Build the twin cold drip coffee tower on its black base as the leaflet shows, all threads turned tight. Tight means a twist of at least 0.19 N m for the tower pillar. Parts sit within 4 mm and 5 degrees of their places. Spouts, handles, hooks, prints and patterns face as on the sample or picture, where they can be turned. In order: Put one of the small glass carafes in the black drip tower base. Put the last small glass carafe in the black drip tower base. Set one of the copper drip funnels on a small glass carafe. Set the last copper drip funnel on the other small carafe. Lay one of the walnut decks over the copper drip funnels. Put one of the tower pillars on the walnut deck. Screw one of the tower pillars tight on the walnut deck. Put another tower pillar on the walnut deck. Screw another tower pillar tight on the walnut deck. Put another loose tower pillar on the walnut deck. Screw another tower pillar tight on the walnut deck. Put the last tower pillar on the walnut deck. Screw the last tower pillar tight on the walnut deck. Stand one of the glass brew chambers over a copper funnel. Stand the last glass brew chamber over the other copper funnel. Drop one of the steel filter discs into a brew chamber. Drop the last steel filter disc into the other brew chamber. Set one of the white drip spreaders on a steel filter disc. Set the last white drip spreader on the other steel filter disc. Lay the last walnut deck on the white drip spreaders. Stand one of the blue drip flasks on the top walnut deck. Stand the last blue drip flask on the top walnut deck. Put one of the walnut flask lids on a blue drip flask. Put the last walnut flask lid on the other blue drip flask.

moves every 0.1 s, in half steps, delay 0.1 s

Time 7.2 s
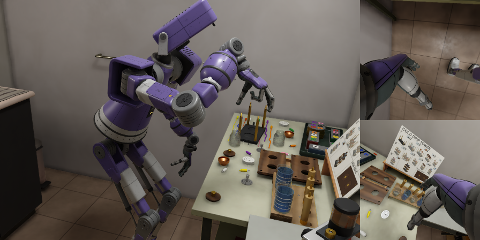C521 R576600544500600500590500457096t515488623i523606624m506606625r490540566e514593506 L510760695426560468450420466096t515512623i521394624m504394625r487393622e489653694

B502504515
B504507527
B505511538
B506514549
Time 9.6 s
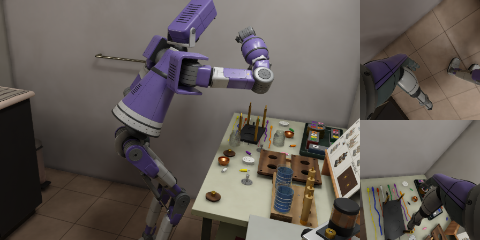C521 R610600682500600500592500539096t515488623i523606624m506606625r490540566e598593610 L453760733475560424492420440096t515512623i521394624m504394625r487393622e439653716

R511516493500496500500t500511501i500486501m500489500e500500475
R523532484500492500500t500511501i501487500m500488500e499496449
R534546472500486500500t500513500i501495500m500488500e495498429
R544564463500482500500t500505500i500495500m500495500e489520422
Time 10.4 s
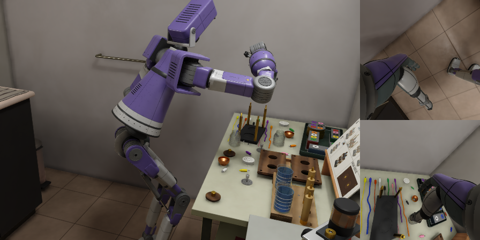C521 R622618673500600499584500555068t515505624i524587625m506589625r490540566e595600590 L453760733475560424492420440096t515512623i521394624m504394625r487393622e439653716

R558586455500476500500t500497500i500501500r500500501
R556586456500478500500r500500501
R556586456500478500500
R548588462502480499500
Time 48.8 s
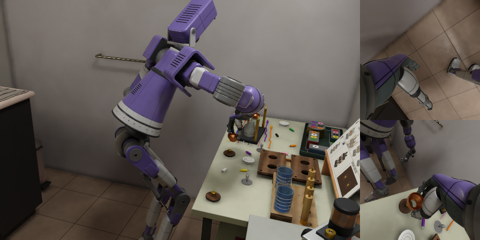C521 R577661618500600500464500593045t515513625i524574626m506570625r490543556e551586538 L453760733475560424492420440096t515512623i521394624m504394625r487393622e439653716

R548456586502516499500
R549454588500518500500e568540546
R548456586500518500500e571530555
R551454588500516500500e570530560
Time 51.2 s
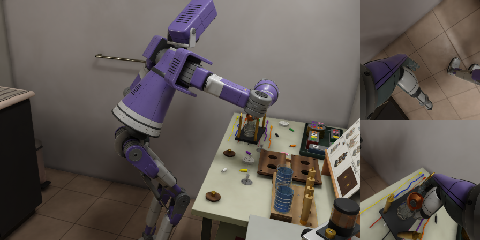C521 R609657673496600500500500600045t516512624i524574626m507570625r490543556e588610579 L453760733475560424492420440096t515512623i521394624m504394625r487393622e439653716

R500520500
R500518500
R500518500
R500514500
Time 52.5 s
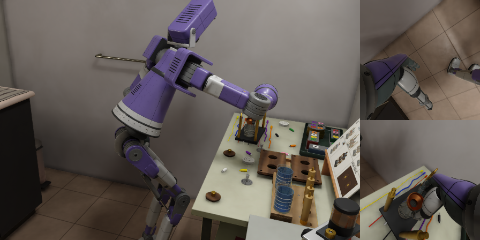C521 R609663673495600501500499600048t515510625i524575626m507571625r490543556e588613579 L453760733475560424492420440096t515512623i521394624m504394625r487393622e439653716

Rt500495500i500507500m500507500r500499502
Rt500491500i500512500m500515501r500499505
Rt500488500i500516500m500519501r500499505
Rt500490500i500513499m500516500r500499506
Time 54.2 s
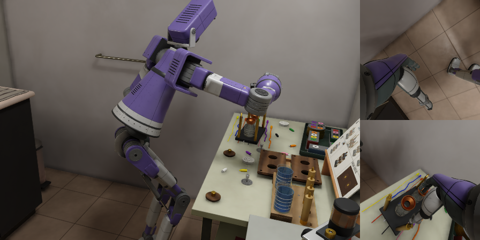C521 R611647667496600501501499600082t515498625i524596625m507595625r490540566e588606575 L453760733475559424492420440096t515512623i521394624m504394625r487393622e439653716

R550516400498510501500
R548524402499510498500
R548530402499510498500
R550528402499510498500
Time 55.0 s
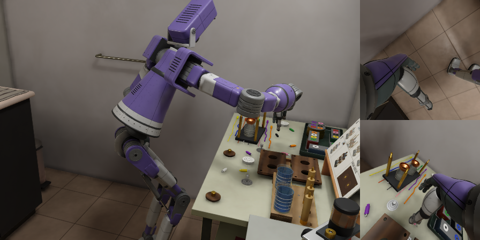C521 R631653628497600500514500599082t515498625i524596625m507595625r490540566e575603557 L453760733475560424492420440096t515512623i521394624m504394625r487393622e439653716

R548528402499510498500
R548528402499510498500
R546530403498508499500
R549528404498508499500
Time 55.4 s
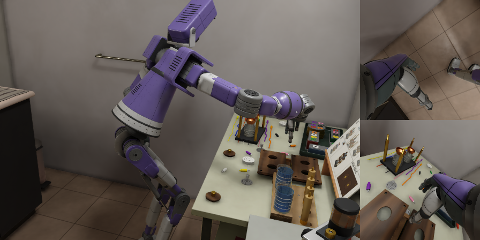C521 R641659607498600501521499598082t515498625i524596625m507595625r490540566e573602554 L453760733475560424492420440096t515512623i521394624m504394625r487393622e439653716

R547528406499508498500
R546532409499510498500
R535540429
R524550452498506499500
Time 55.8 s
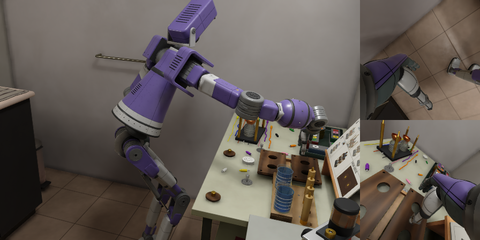C521 R651665588500600501527499596082t515498625i524596625m507595625r490540566e576606558 L453760733475560424492420440096t515512623i521394624m504394625r487393622e439653716

R512542476
R506530490
R501514498
hold
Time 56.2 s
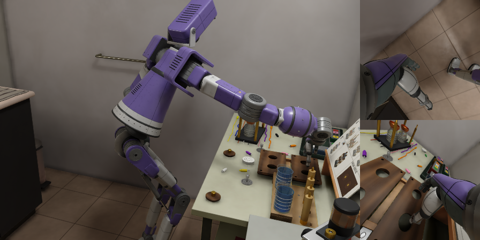C521 R654673581500600501529499596082t515498625i524596625m507595625r490540566e580610564 L453760733475560424492420440096t515512623i521394624m504394625r487393622e439653716

hold
hold
hold
R501512502t500504500i500494500m499495500
R501526504
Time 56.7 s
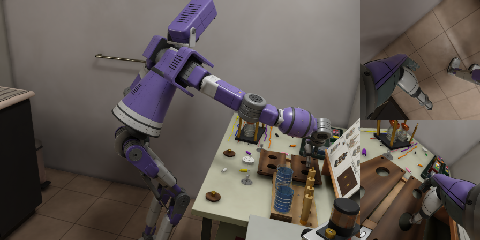C521 R654674581500600500529500596082t515498625i524595625m507595625r490540566e580610564 L453760733475560424492420440096t515512623i521394624m504394625r487393622e439653716

R501538504499498502500i500494500m500495500
R501536502t499503499i500494500m500495500
R501530502500500500500t499503499i500494500m500495500
R499522498t500504500i500494500m500495500
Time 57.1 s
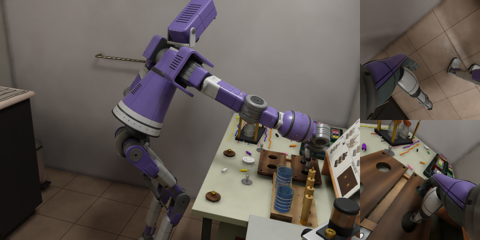C521 R654681582499600500528501596069t515504624i524587625m506588625r490540566e582613569 L453760733475560424492420440096t515512623i521394624m504394625r487393622e439653716

R499512498t500506500i500494500m500495500
Rt500506500i500495500m500495500
Rt500505500i500495500m500495500
Rt500505500i500495500m500495500
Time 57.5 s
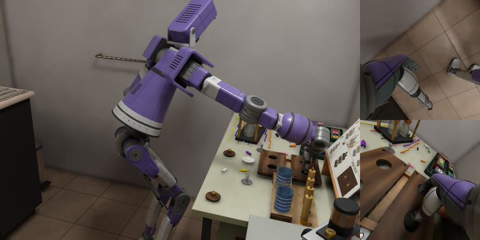C521 R654683581500600500529500596056t515510624i524580625m506582625r490540566e583614571 L453760733475560424492420440096t515512623i521394624m504394625r487393622e439653716

Rt500500501i500495500m500499500
Rt500506500i500498500m500498500
Rt501519498i499494499m500493498r500500498
Rt502530495i499489499m500488497r500500497
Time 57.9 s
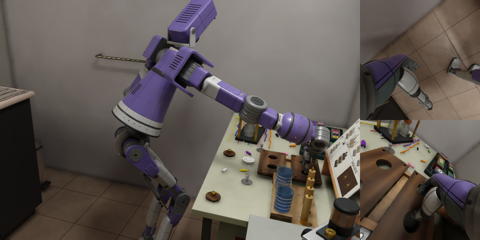C521 R654683581500600500529500596053t515511625i524577625m506580625r490540566e583614571 L453760733475560424492420440096t515512623i521394624m504394625r487393622e439653716

Rt502529494i499487498m499486496r500500497
Rt502530493i499484497m499484496r500500497
Ri499483497r500500497
hold
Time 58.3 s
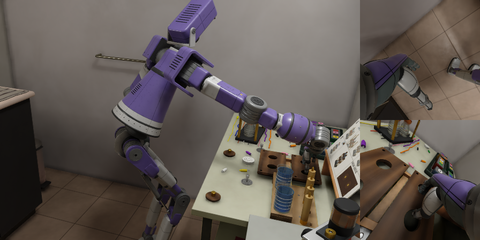C521 R654683581500600500529500596049t515514624i523577625m507578625r490541562e583614571 L453760733475560424492420440096t515512623i521394624m504394625r487393622e439653716

Rr500501497
R500496500
R502490499
R502482499i500484497m498486497r500501498
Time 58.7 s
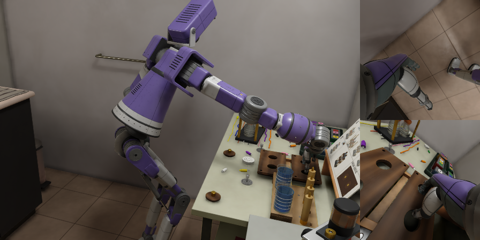C521 R654683581500600500529500596049t515514624i522577625m507578625r490541558e582614571 L453760733475560424492420440096t515512623i521394624m504394625r487393622e439653716

R501474502
R497456505e486474464
R493440512e479466454
R486428533e471464448
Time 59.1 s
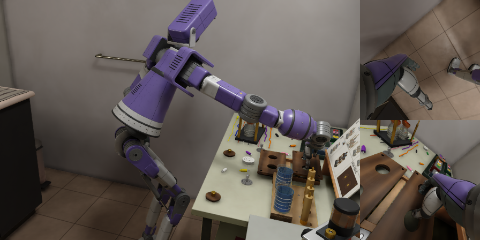C521 R654676582500600499529501596049t515514624i523577625m507578625r490542557e581611567 L453760733475560424492420440096t515512623i521394624m504394625r487393622e439653716

R478428556500502500500e468464449
R467436577500504500500e471468454
R462452591e477476469
R460462598502504499500e484484479
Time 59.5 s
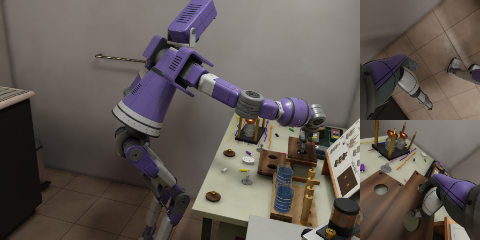C521 R649663594500600499531501595049t515514624i523577625m507578625r490542557e575604556 L453760733475560424492420440096t515512623i521394624m504394625r487393622e439653716

R461464600e493486489
R461466600502504501500e499492498
R461466600502504501500e505490503
R460464598502504499500e510492508
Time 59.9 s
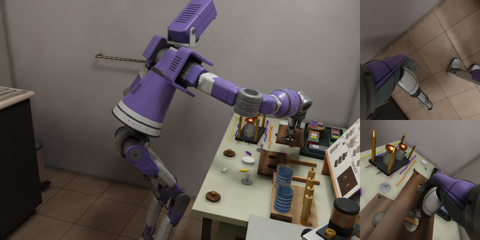C521 R641656615500600499533501594049t515514624i523577625m507578625r490542557e573601554 L453760733475560424492420440096t515512623i521394624m504394625r487393622e439653716

R460464596500504500500
R460466596
R462466597502504501500
R461464600
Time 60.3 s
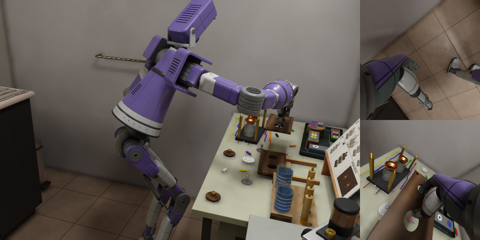C521 R633649635500600499536501593049t515514624i523577625m507578625r490542557e576600556 L453760733475560424492420440096t515512623i521394624m504394625r487393622e439653716

R460466598502504499500
R460466598500504500500
R460466598500504500500
R461464600500504500500e540496564
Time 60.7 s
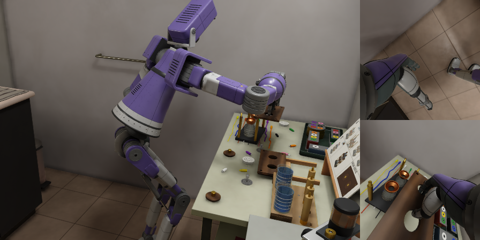C521 R624642655500600500538500592049t515514624i523577625m507578625r490542557e582602565 L453760733475560424492420440096t515512623i521394624m504394625r487393622e439653716

R460468598500504500500e539492568
R461478595502504499500
R462494589502504501500
R473518567
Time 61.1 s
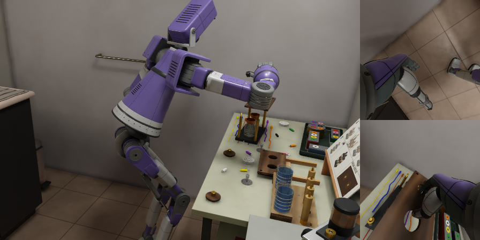C521 R616636675500600500541500591049t515514624i523577625m507578625r490542557e591601579 L453760733475560424492420440096t515512623i521394624m504394625r487393622e439653716

R484542540500502500500
R492544517
R495530505
R499514502
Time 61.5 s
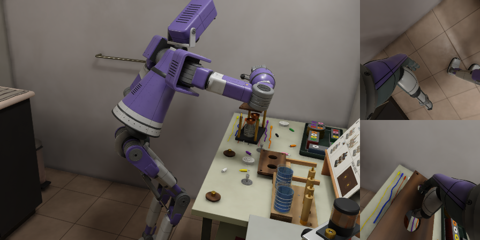C521 R613644683500600500542500591049t515514624i523577625m507578625r490542557e593605587 L453760733475560424492420440096t515512623i521394624m504394625r487393622e439653716

hold
hold
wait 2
R499502496499498498500
R498506494
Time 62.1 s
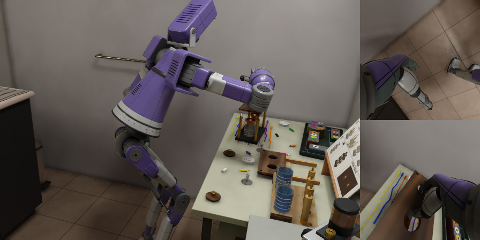C521 R613645683500600501542500591049t515514624i523577625m507578625r490542557e593606587 L453760733475560424492420440096t515512623i521394624m504394625r487393622e439653716

R497512497
R498514501
R498516501
R500514500499500498500
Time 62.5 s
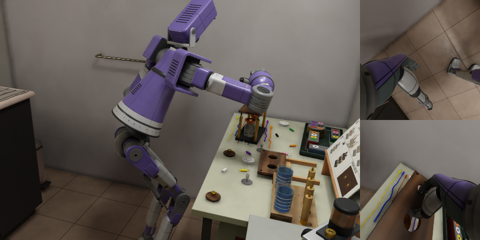C521 R613647682501600500542499591049t515514624i523577625m507578625r490542557e592607586 L453760733475560424492420440096t515512623i521394624m504394625r487393622e439653716

R500516500
R500518500
R500520500
R500518500
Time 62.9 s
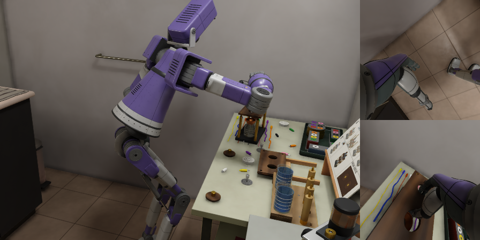C521 R613651682501600500542499591049t515514624i523577625m507578625r490542557e592609586 L453760733475560424492420440096t515512623i521394624m504394625r487393622e439653716

R500512500
R500508500
R500504500
R500502500
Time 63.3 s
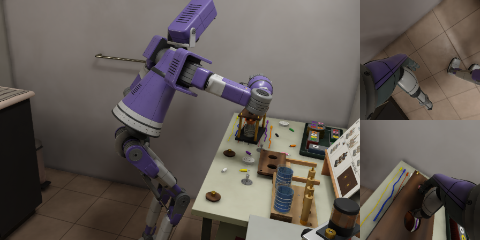C521 R613654682502600500542499591049t515514624i523577625m507578625r490542557e591610586 L453760733475560424492420440096t515512623i521394624m504394625r487393622e439653716

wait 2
R500500500t501515498i501492499m499493498
Rt500499500i500499500m500499500
Ri500501500m500501500
Rt500499500i500502500m500502500
Rt500499500i500503500m500502500
Rt500498500i500503500m500503500
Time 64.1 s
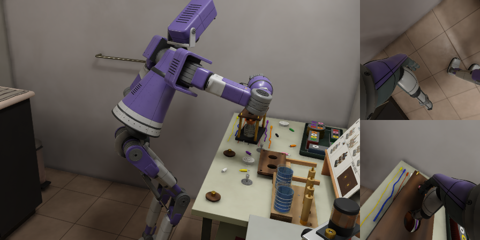C521 R613654682502600500542499591054t515511624i522579625m507580625r490542557e591610586 L453760733475560424492420440096t515512623i521394624m504394625r487393622e439653716

Rt500493500i500509500m499508500r500499503
Ri501508500m499508500r500499505
Rt500496500r500499505
Rr500499505
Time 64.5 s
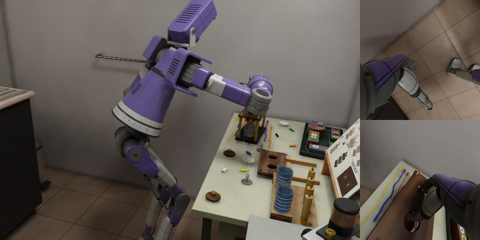C521 R613654682502600500542499591068t515505624i523588626m506588626r490541560e591610586 L453760733475560424492420440096t515512623i521394624m504394625r487393622e439653716

Rr500499504
R500498500r500499503
R500492500r500500502e504488499
R500484500
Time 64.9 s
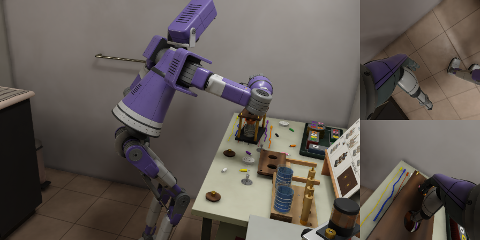C521 R613654682502600500542499591069t515505624i523588625m506589625r490540565e591610586 L453760733475560424492420440096t515512623i521394624m504394625r487393622e439653716

R501468496
R501450489
R506446467500502500500
R513460432500506500500
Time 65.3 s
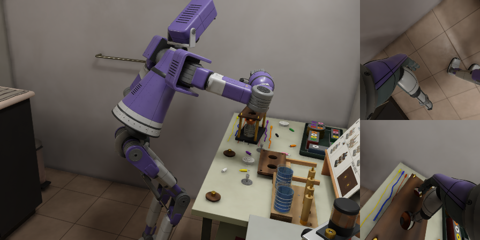C521 R613646681502600500542499591069t515505624i523588625m506589625r490540566e592607585 L453760733475560424492420440096t515512623i521394624m504394625r487393622e439653716

R518478404501508502500
R520494391501508502500
R520504389499508502500
R522506389498508501500e444476414
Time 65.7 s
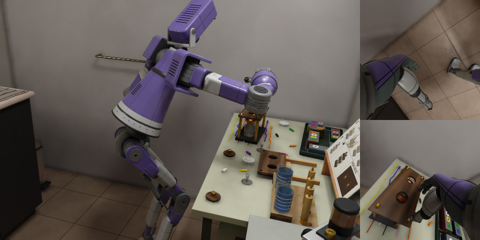C521 R616642661501600500546499589069t515505624i523588625m506589625r490540566e586603571 L453760733475560424492420440096t515512623i521394624m504394625r487393622e439653716

R522504389500508500500e442470422
R520504389500508500500
R520506389498508501500
R520504389500508500500
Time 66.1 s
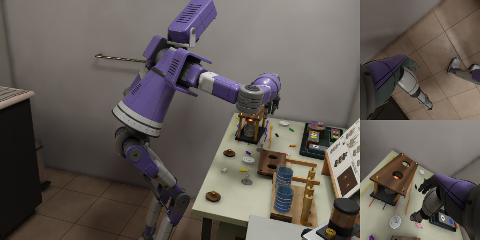C521 R621643639501600500552499586069t515505624i523588625m506589625r490540566e574598554 L453760733475560424492420440096t515512623i521394624m504394625r487393622e439653716

R522506389501508502500
R522506389501510502500
R522506389498510501500
R520506389498508501500
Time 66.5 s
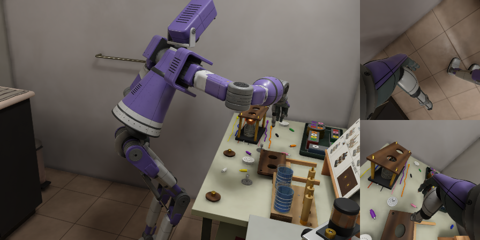C521 R625644615500600500557499582069t515505624i523588625m506589625r490540566e561592544 L453760733475560424492420440096t515512623i521394624m504394625r487393622e439653716

R520504389500508500500
R520504391500508500500
R520506389500508500500
R520506391500508500500
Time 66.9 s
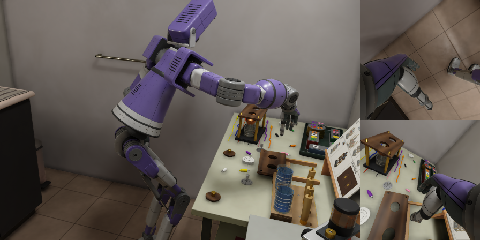C521 R629645592501600500562499579069t515505624i523588625m506589625r490540566e552587538 L453760733475560424492420440096t515512623i521394624m504394625r487393622e439653716

R520504391498508501500
R520506389498508501500
R520506391500508500500
R520506391500510500500
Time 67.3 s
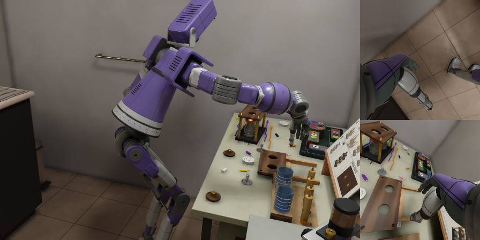C521 R633646570500600500566499575069t515505624i523588625m506589625r490540566e548585537 L453760733475560424492420440096t515512623i521394624m504394625r487393622e439653716

R522504389498510501500
R520506389498508501500
R519506400498508501500
R516504413
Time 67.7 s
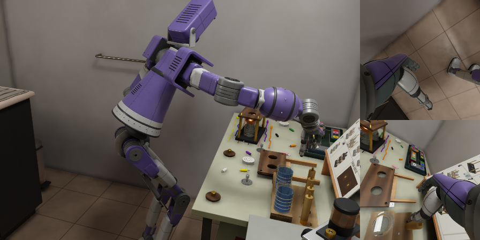C521 R637647547500600501571500571069t515505624i523588625m506589625r490540566e551586538 L453760733475560424492420440096t515512623i521394624m504394625r487393622e439653716

R512502437500504500500
R509502458500504500500
R504502476
hold
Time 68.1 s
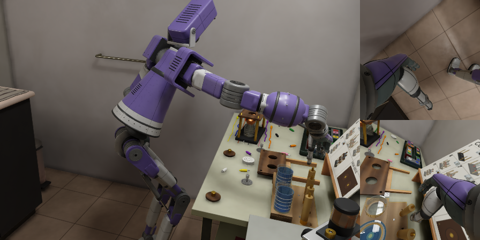C521 R640648535500600501573499569069t515505624i523588625m506589625r490540566e556590541 L453760733475560424492420440096t515512623i521394624m504394625r487393622e439653716

hold
hold
hold
hold
R502514499t500505500i500495500m500495500
